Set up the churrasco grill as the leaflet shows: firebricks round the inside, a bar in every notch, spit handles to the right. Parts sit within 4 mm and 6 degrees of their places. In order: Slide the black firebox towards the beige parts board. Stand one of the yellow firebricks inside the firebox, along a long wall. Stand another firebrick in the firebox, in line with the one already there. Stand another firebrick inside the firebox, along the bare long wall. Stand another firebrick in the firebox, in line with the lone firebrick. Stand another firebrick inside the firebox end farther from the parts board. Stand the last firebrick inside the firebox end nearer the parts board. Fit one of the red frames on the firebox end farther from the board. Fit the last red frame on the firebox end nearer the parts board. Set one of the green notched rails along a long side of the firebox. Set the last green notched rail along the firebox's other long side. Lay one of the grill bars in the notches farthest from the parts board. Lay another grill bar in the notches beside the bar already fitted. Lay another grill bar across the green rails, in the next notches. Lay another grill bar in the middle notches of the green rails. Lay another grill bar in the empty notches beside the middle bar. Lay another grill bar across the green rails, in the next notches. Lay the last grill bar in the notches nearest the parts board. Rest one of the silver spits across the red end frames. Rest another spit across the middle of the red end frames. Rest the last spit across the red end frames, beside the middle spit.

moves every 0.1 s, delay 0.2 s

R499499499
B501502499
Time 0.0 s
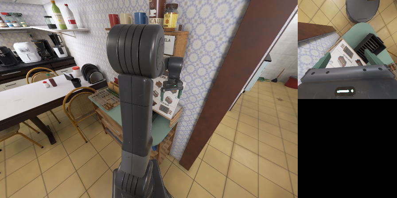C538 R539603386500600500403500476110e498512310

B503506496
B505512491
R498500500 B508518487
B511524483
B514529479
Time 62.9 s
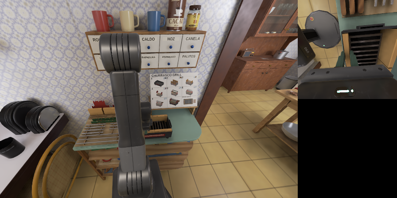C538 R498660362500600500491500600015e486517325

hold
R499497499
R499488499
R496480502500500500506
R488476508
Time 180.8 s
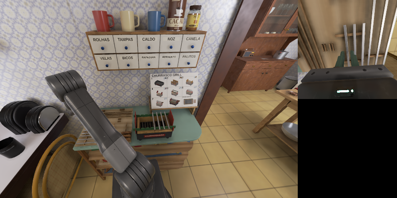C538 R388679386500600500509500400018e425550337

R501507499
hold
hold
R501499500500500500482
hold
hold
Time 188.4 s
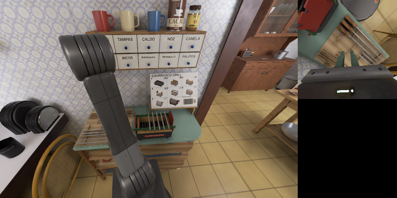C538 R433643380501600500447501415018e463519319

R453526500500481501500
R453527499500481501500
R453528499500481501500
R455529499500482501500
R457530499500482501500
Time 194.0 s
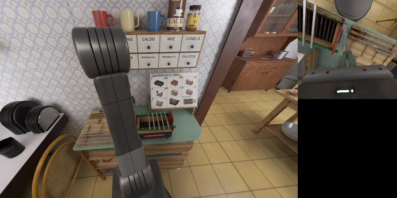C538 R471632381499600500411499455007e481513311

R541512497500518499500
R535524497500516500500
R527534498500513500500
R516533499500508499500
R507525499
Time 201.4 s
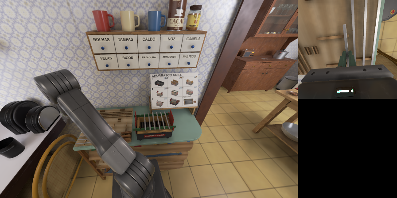C538 R390675373500600500506500400007e428541328

R534458504500517500500
R538463504500518500500
R540466504500519500500
R542468503500519500500
R543469503500518500500
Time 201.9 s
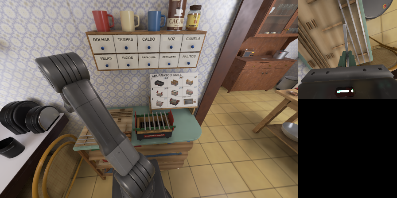C538 R409650376499600501472500404007e447526322

R545471502499518499500
R546473502499518499500
R546475502500518500500
R547477502500519500500
R547478502500519499500
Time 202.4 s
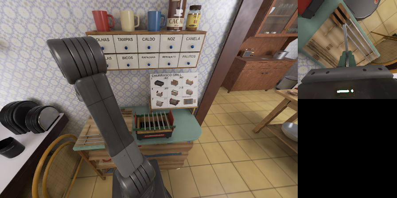C538 R431636377500600500443500418007e466516314

R547480502500518499500
R546483502500518499500
R545485501500518499500
R544489501500518500500
R543493501500519500500
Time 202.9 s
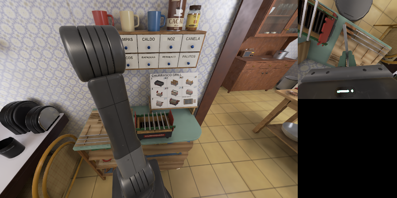C538 R456625378500600500418500443007e479512306

R541499500500519499500
R538505500500518499500
R535517500500517499500
R530530500500516499500
R521541500501512500500
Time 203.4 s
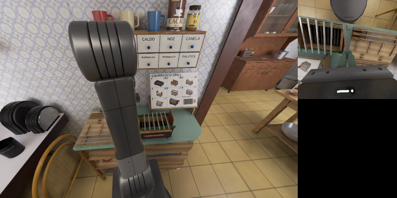C538 R478625379499600500403499475007e485511306

R513546500501508500500
R506539499500504500500
R502527499
R500513499
hold
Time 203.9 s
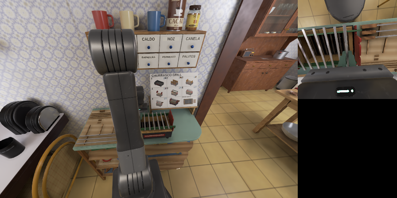C538 R487646379499600500400499492007e483516322

hold
hold
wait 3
R499500500
hold
hold
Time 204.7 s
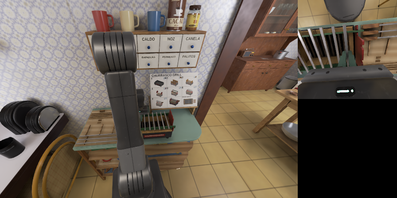C538 R487648379500600500400500491007e483516323

R500499499
hold
R500502499500501499500
R501506499
R501509499
R501509499
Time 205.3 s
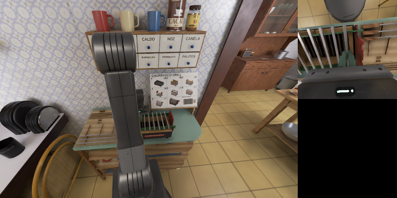C538 R487650379500600500400500492007e482517324

R500506499
hold
hold
hold
R500500499500500500514
R500500499500500500511
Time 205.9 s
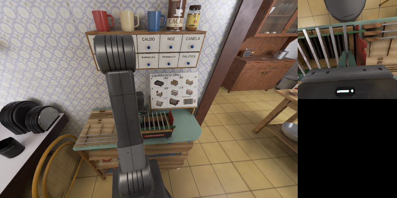C538 R487653379500600500400500492007e481518326

hold
hold
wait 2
R500493499
R500481500
R500469500500497500500
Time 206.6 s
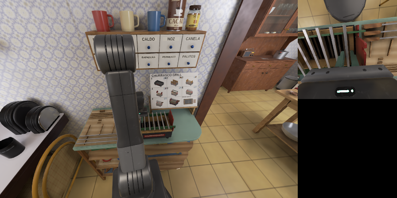C538 R487652378500600500400500492018e482517325

R501461499500492500500
R499462499500487500500
R496470500500484500500
R492480500500482500500
R489487499500481500500
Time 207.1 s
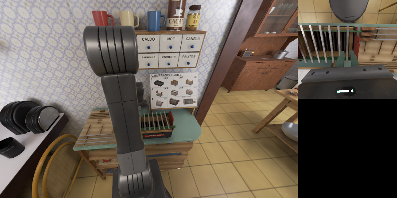C538 R486634379500600500403500475018e485512311

R486493498500481500500
R484497498500481500500
R481502497500482500500
R479505496500482500500
R477508496500481500500
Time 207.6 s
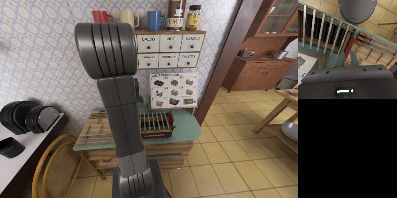C538 R477631378500600500421501439018e483512307

R475511496500481500500
R473514495500482500500
R472517495500482501500
R471519495500482501500
R470521495500482500500
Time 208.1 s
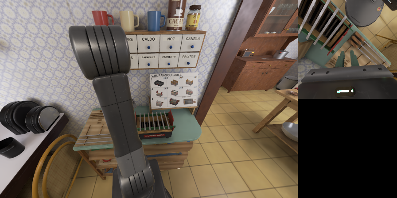C538 R464637376500600500444501417018e477513312

R469524495500481500500
R468526495500481501500
R467529494500482501500
R466531494500482500500
R466534494500482500500
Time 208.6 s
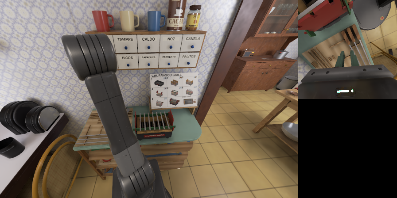C538 R446652373500600500477500403018e464519321

R467536495500482501500
R473533496500484501500
R482526497500489501500
R490517498500494501500
hold
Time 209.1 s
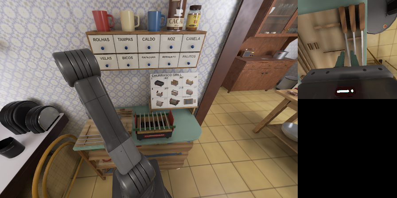C538 R430671371500600500508500400018e447529330

hold
hold
R501499499
hold
hold
hold
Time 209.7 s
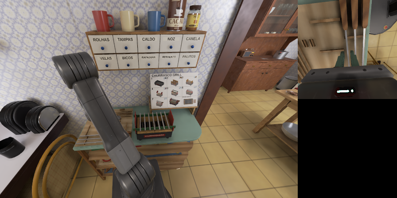C538 R429672370500600500509500400018e446531331

R502499499
hold
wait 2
R492505499
R484511498
R485517498
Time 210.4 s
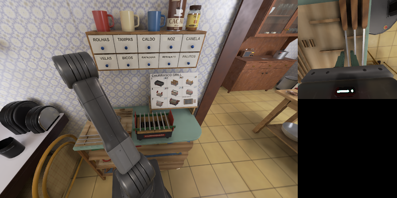C538 R428672370500600500509500400018e444531331

R490521499
R495519499
R499512499
R501505499
hold
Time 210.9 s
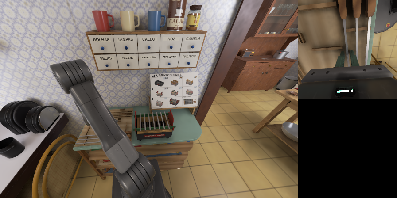C538 R423682370500600500509500400018e437538335

hold
R501499499500500500482
hold
hold
hold
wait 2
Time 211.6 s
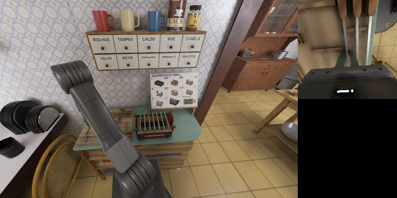C538 R423682370500600500509500400005e436539335

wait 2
R501488500
R501474500
R502460499
R502451499
R503447501
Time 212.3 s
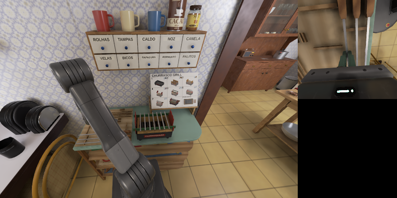C538 R423675370500600500509500400005e442532330

R505447502
R508447503
R512448504
R520452505
R527456507
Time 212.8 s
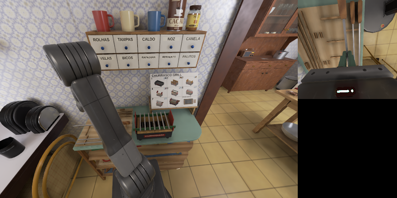C538 R426646371500600500509500400005e460518316

R535463508
R542470509
R548479510
R551486511
R552492511
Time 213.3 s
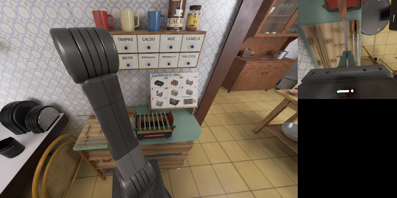C538 R444625376499600500509500400005e476512306

R552496510
R553500510
R553503510
R553505510
R553506509
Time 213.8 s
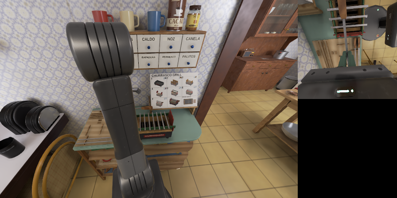C538 R472622382499600500509500400005e484512306

R553508509
R552510510
R552511510
R552512509
R551513509
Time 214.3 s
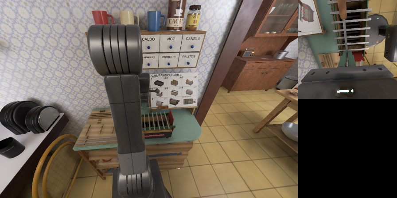C538 R503627387499600500509500400005e490513314

R547514508
R537514506
R524513504
R512507502
R503502500
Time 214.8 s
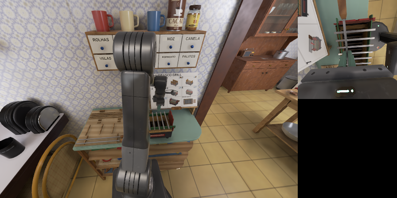C538 R524633391499600500509500400005e497517325

hold
hold
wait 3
R499499500
hold
R499499499
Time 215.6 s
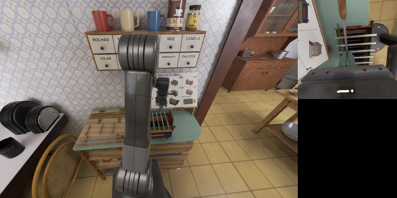C538 R526635392500600500509500400005e498518326

hold
hold
R499504499
R499508499501501499500
R499509499
R499508499
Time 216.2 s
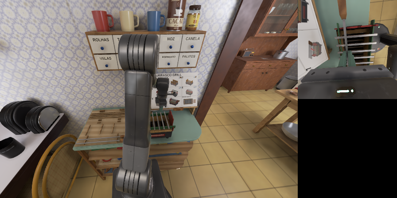C538 R526637392500600500508500400005e498518327

R500508499
R500506499
R500503499
hold
hold
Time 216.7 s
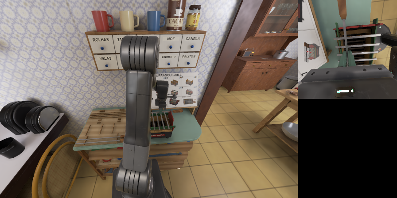C538 R526641392500600501508501400005e498519329

R499500499500500500514
R499500499500500500513
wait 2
R500500499
hold
R500493499
